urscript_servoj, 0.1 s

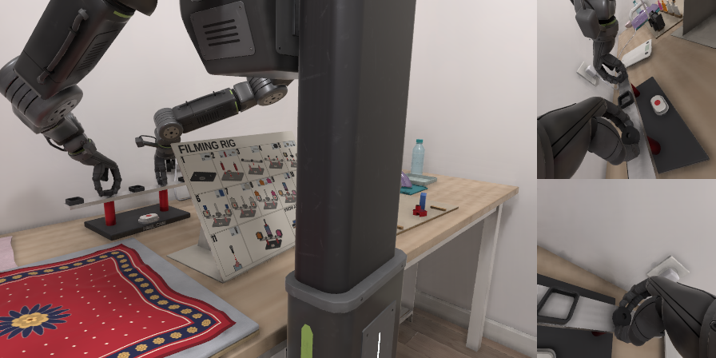R joints 59 19 -91 71 25 -69 94, 594 -97 111, 0 0 -100, 92 -40 0, 25, tips 8 19 104, 20 57 105, 5 56 105, -8 33 50, -18 33 45. L joints 50 18 -59 52 82 -55 -59, 586 74 111, -1 1 -100, -28 96 1, 25, tips 12 -21 104, 20 -58 105, 5 -59 105, -8 -34 49, -18 -33 45. Torso joints 873. Base. Camera -362 472 356, 66 -72 -22, -74 -67 1
servoj([1.0244, 0.3313, -1.5828, 1.2411, 0.4347, -1.1989, 1.6492]) # right
rq_move(177) # right
set_thumb([0.008, 0.019, 0.104]) # right
set_index([0.020, 0.057, 0.105]) # right
set_middle([0.005, 0.056, 0.105]) # right
set_ring([-0.008, 0.033, 0.050]) # right
set_little([-0.018, 0.033, 0.045]) # right
servoj([0.8681, 0.3072, -1.0372, 0.8995, 1.4306, -0.9586, -1.0273]) # left
rq_move(176) # left
set_thumb([0.012, -0.021, 0.104]) # left
set_index([0.020, -0.058, 0.105]) # left
set_middle([0.005, -0.059, 0.105]) # left
set_ring([-0.008, -0.034, 0.049]) # left
set_little([-0.018, -0.033, 0.045]) # left
set_torso([0.873])
set_base([0.000, 0.000, 0.0000])

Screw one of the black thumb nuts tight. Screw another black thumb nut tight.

servoj([1.0860, 0.4629, -1.6851, 1.3117, 0.5502, -0.7901, 1.1987]) # right
rq_move(164) # right
set_thumb([0.010, 0.018, 0.104]) # right
set_index([0.020, 0.061, 0.105]) # right
set_middle([0.005, 0.059, 0.105]) # right
set_ring([-0.008, 0.034, 0.050]) # right
servoj([0.7702, 0.4063, -1.0736, 1.2183, 0.8962, -0.7833, -0.0791]) # left
rq_move(163) # left
set_thumb([0.011, -0.019, 0.104]) # left
set_index([0.020, -0.061, 0.105]) # left
set_middle([0.005, -0.062, 0.105]) # left
set_ring([-0.008, -0.034, 0.050]) # left
set_base([0.000, 0.000, -0.0002])
